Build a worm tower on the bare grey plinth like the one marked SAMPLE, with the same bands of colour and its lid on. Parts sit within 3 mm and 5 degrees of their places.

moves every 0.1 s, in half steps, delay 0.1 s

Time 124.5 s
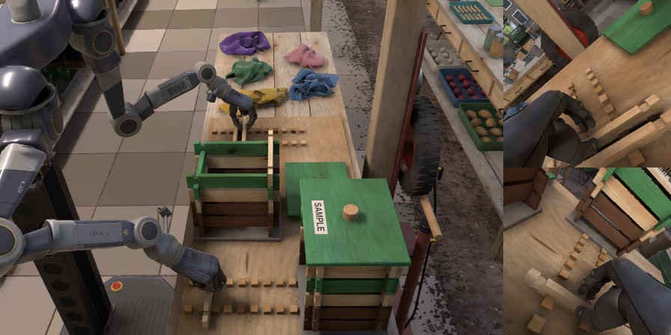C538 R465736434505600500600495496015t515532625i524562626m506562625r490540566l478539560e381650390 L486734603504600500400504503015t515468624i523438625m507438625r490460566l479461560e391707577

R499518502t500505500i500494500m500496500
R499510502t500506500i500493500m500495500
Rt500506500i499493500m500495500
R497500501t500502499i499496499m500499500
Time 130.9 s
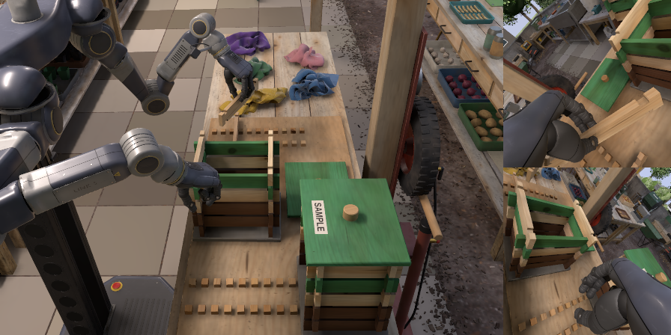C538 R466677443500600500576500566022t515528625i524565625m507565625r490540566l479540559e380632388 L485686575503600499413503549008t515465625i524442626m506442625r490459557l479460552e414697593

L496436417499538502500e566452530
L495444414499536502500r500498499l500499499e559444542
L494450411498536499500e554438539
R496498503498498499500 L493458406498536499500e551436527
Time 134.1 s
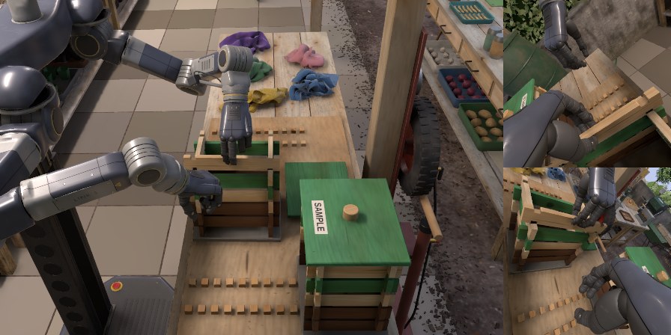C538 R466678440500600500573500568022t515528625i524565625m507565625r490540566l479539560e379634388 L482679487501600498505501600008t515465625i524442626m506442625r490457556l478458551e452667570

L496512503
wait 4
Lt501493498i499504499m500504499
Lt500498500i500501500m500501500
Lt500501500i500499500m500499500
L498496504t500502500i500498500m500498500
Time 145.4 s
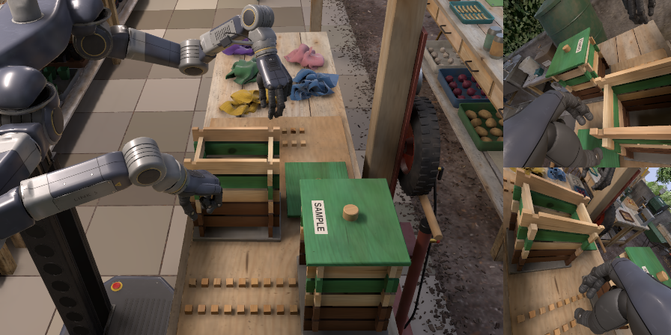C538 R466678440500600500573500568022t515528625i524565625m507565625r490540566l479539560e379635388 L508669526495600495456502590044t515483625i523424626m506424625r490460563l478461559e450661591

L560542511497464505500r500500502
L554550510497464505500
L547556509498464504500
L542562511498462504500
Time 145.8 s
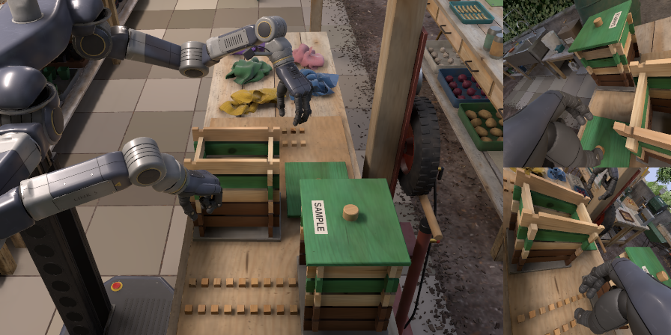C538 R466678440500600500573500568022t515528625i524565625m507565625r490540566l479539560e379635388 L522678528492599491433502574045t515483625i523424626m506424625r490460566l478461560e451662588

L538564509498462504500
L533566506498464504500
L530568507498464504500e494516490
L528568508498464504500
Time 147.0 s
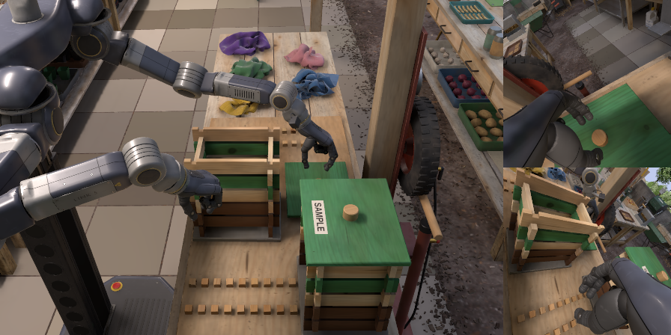C538 R466678440500600500573500568022t515528625i524565625m507565625r490540566l479539560e379635388 L542723531493598480400493503045t515483625i523424626m506424625r490460566l478461560e448673575

L499510502
hold
L496498503
L498502504
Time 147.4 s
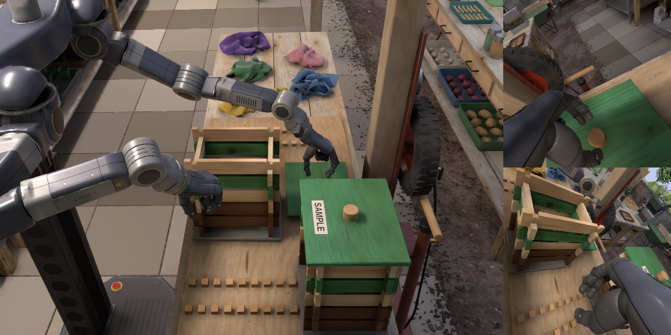C538 R466678440500600500573500568022t515528625i524565625m507565625r490540566l479539560e379635388 L544730531493598479400493498045t515483625i523424626m506424625r490460566l478461560e448673573

L498516504
L501528503499498497500
L499534502
L496532503
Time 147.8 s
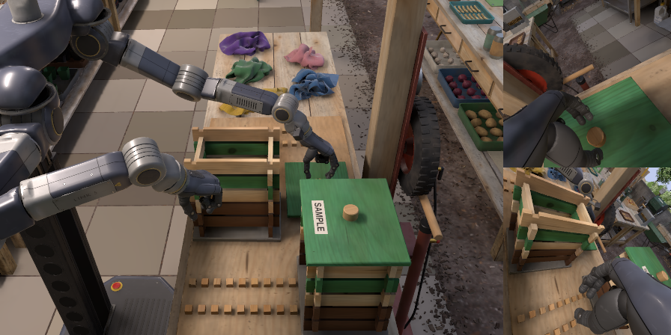C538 R466678440500600500573500568022t515528625i524565625m507565625r490540566l479539560e379635388 L544734531494598479400493497045t515483625i523424626m506424625r490460566l478461560e448673572

L496524503
L496514503
L496506503
hold
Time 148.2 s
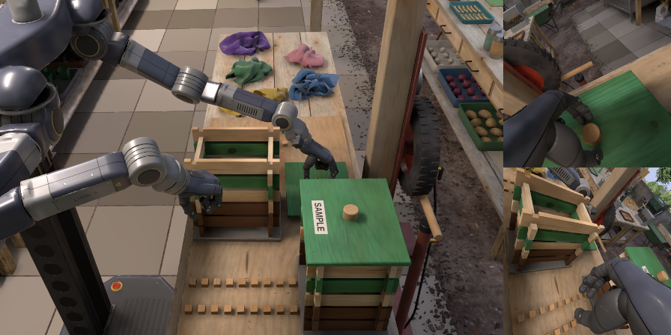C538 R466678440500600500573500568022t515528625i524565625m507565625r490540566l479539560e379635388 L544739531495598479400494497045t515483625i523424626m506424625r490460566l478461560e448673569

hold
Lt500495500i500505500m500504500
Lt500494500i500506500m500505500
Li500506500m500505500
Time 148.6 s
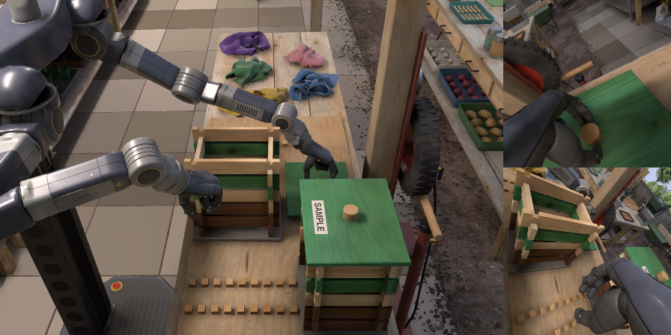C538 R466678440500600500573500568022t515528625i524565625m507565625r490540566l479539560e379635388 L544740531495598479400494497040t515481625i523427626m506426625r490460566l478461560e448673569

Lt500495500i500507500m500505500
Lt500496500i500506500m500505500
Lt500495500i500507500m500505500
Lt499500500i500502499m500505500
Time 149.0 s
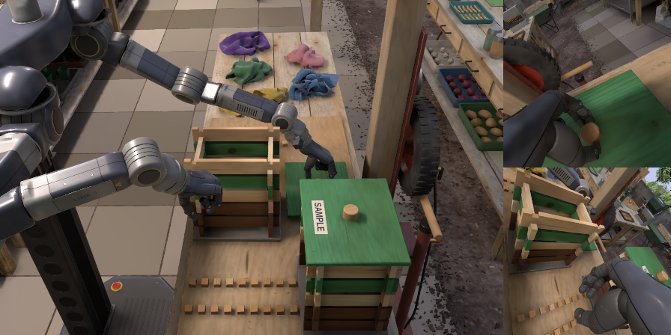C538 R466678440500600500573500568022t515528625i524565625m507565625r490540566l479539560e379635388 L544740531495598479400494497028t515476625i524434626m506432625r490460566l478461560e448673569

Lm500505500
Lt500493498i499506498m500502499
L496498503t501483496i499510498m500505498r500500498l501500498
Lt502478494i499512497m500507496r500500497
Lm500507497r500500497l501500497
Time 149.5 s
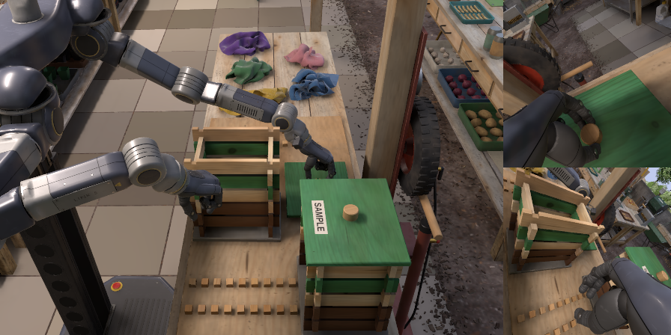C538 R466678440500600500573500568022t515528625i524565625m507565625r490540566l479539560e379635388 L544740531495598479400494497025t515475624i524436626m506435625r490460565l479461559e448673569

Lr500500497
Lr500500497l501500497
Lr500500497
hold
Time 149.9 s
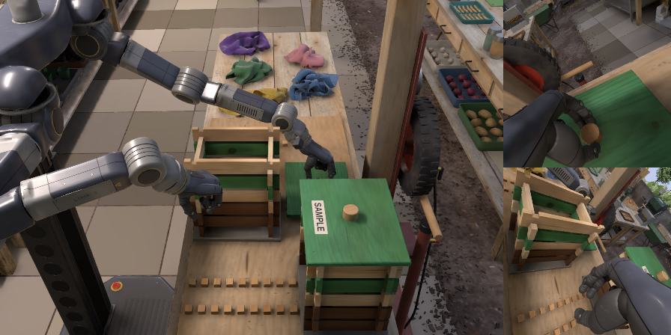C538 R466678440500600500573500568022t515528625i524565625m507565625r490540566l479539560e379635388 L544740531495598479400494497024t515474624i525436626m506435625r490460561l479461556e448673569

Lr500499497l500500498
L496496503
hold
L495496504r499499498l500499498
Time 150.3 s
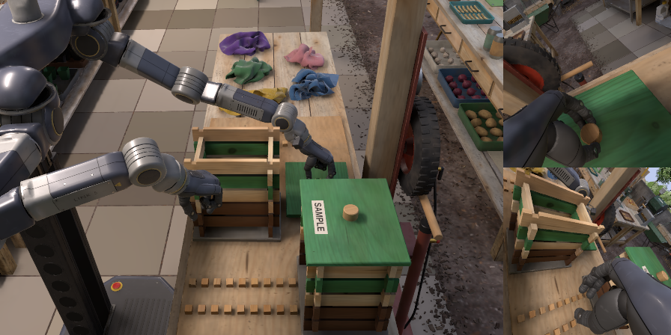C538 R466678440500600500573500568022t515528625i524565625m507565625r490540566l479539560e379635388 L544740531495598479400494497024t515474624i525436626m506435625r490459558l479461553e448673569

hold
L496496503t503479494i497512497m499508497
Lt503478494r500498499l500499499
L497484501t503477493m500509496
L499460502499502502500i498513496
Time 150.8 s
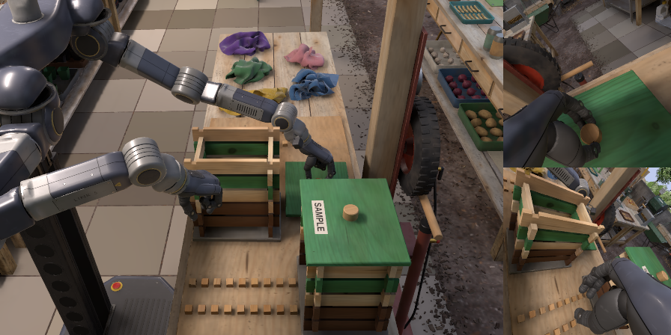C538 R466678440500600500573500568022t515528625i524565625m507565625r490540566l479539560e379635388 L544740531495598479400494497024t515474624i524436626m506435625r490458556l478459551e448674570

L504434502l500499500e511480517
L505410503t503476492i498515495m499510496
L504394505t504474491i497516494m499511495
L506390505
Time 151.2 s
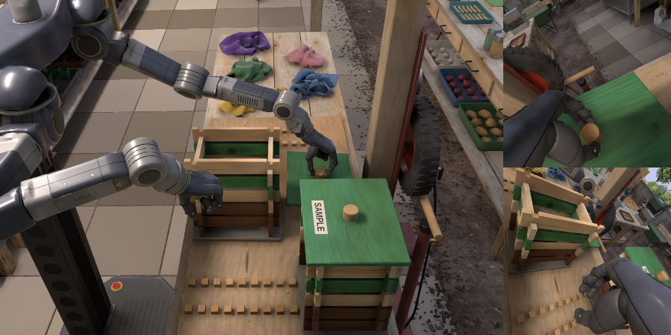C538 R466678440500600500573500568022t515528625i524565625m507565625r490540566l479539560e379635388 L545727531494598479400493498023t515474624i524436626m506435625r490457556l478458551e449671574

L506390505
L504392505
L504392505
L505394507500502500500e521444502
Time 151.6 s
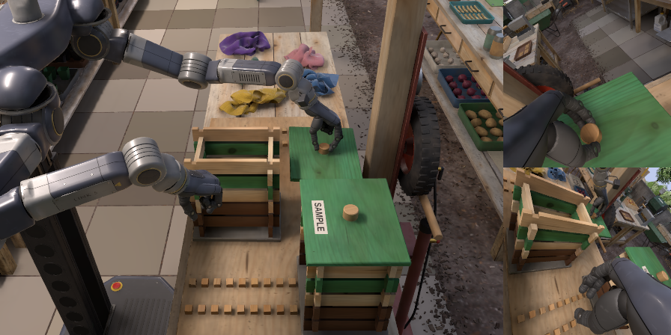C538 R466678440500600500573500568022t515528625i524565625m507565625r490540566l479539560e379635388 L547704532494598479400493497023t515473624i524436626m506435625r490457556l478458551e453664576

L502400505500512500500e520442501
L496410503500526500500e518446496
L492416498500534500500e515448492
L488416496500536500500e516442490
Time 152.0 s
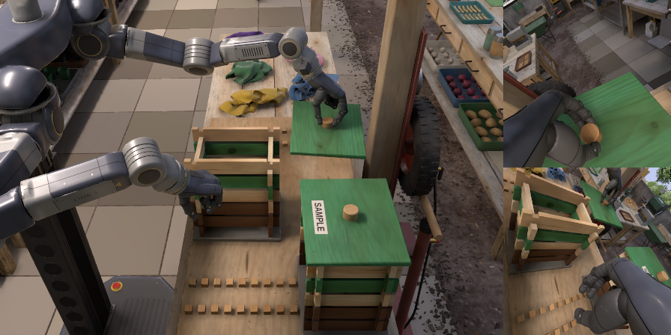C538 R466678440500600500573500568022t515528625i524565625m507565625r490540566l479539560e379634388 L548685533492598480400493504023t516473624i524436626m506435625r490457556l478458551e457653577

L485418494497536501500
L479418493497536501500
L471422491500536500500
L464426488500536500500
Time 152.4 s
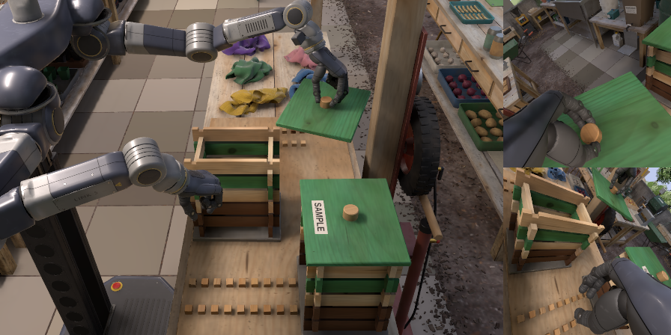C538 R466678440500600500573500568022t515528625i524565625m507565625r490540566l479539560e379635388 L545665531486597482406493535023t516473624i524436626m506435625r490457556l478458551e459641575

L455432483500536500500
L446440479500536500500
L438450477500536500500
L432462474500536500500
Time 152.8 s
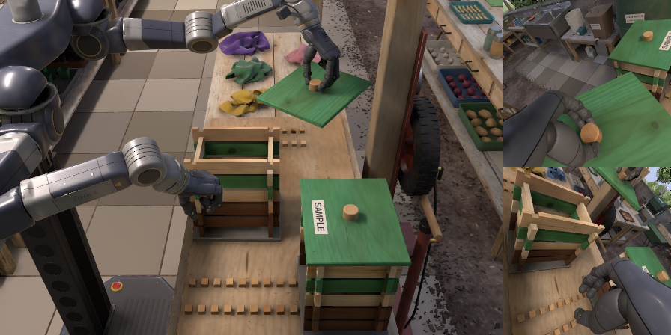C538 R466678440500600500573500568022t515528625i524565625m507565625r490540566l479539560e378635388 L536650527482598487420493559023t516473624i524436626m506435625r490457556l478458551e460634574

L427476471500536500500
L425490470499536502500
L424500472499536502500t502474491e499522502
L425510470499536502500
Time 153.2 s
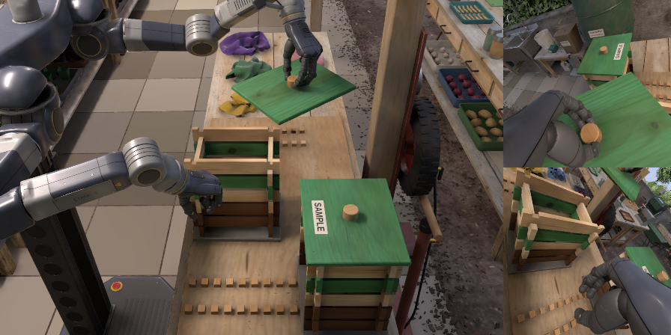C538 R466678440500600500573500568022t515528625i524565625m507565625r490540566l479539560e379635388 L520645521479598493439493579023t516473624i524436626m506435625r490457556l478458551e460637574

L425518470499536502500
L427524471499536502500
L429530472500536500500
L432534474500536500500
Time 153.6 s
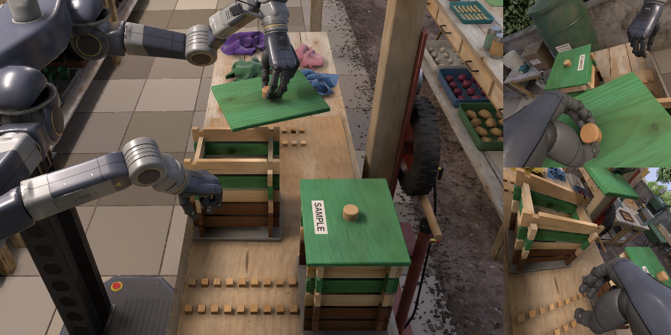C538 R466678440500600500573500568022t515528625i524565625m507565625r490540566l479539560e379635388 L504649514478598499464493593023t515473624i524436626m506435625r490457556l478458551e459645573

L437540474499536502500e494530495
L439544475499536502500e493526505
L443548479500530500500e491530504
L448550482500518500500
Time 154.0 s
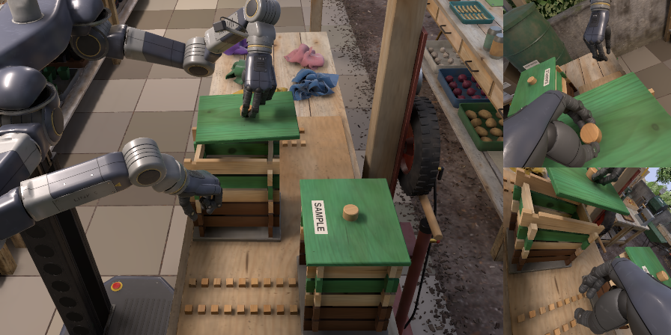C538 R466678440500600500573500568022t515528625i524565625m507565625r490540566l479539560e379635388 L490658508478598505491493599023t515473624i524436626m506435625r490457556l478458551e457653573

L462536487499508502500
L482514495
L495500502
L498496504500500500500
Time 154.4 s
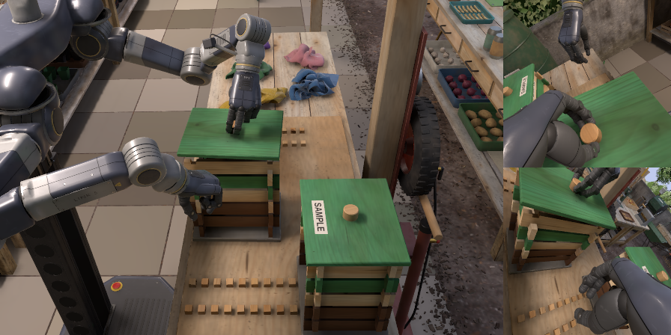C538 R466678440500600500573500568022t515528625i524565625m507565625r490540566l479539560e379635388 L483666504479597507500493600023t514473624i524436626m506435625r490457556l478458551e455660573

hold
L498502504500496500500
L499512506501490503500
L499520506501490503500
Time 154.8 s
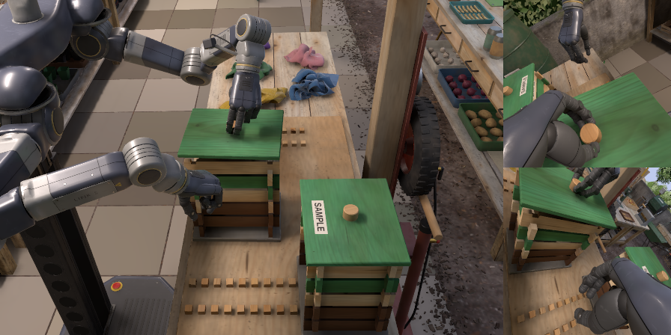C538 R466678440500600500573500568022t515528625i524565625m507565625r490540566l479539560e379635388 L483667504478597507499493600023t514473624i524436626m506435625r490457556l478458551e455660573

L500520504502496501500
L499514502
L497508496502500501500
L496504495500500500500
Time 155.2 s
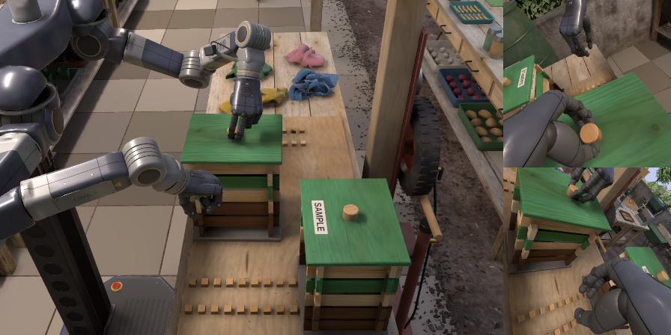C538 R466678440500600500573500568022t515528625i524565625m507565625r490540566l479539560e379635388 L483672505477597507495491600023t514473624i524436626m506435625r490457556l478458551e453663574

L497502501496500500500t505474491m500511496
L496502507493500501500
L498504508493500501500
L499502506494500499500
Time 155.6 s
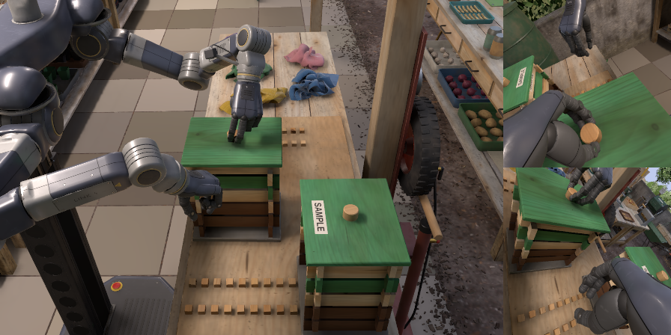C538 R466678440500600500573500568022t515528625i524565625m507565625r490540566l479539560e379635388 L483673504476597505495494600023t515473624i524436626m506435625r490457556l478458551e453665574

hold
hold
L495498502
Lt503480494i498512496m500508497
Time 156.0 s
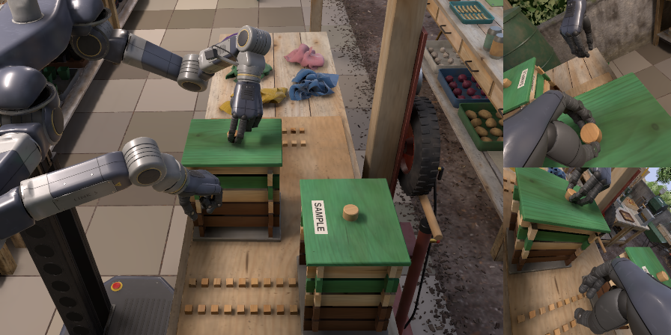C538 R466678440500600500573500568022t515528625i524565625m507565625r490540566l479539560e379635388 L483674505476597502495496600023t515473624i524436626m506435625r490457556l478458551e452666575

Lt501493499i499504499m500503499
L496498503t500501500i500499500m500499500
Lt500502500i500498500m500498500
Lt500503500i500497500m500497500
